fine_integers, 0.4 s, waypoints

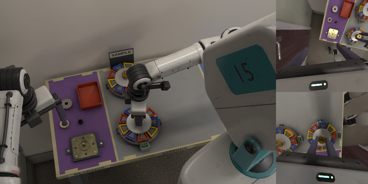R 455 27 73, 0 0 -100, -81 59 0, 33. L 480 340 284, 0 0 -100, 0 -100 0, 128. Camera -10 344 1140, 44 -30 -85, -57 -82 -1
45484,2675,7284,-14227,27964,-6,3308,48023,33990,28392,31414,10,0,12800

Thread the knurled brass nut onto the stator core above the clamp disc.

45484,2673,6884,-13237,28435,11,2516,48020,33984,28401,31415,14,1,12800
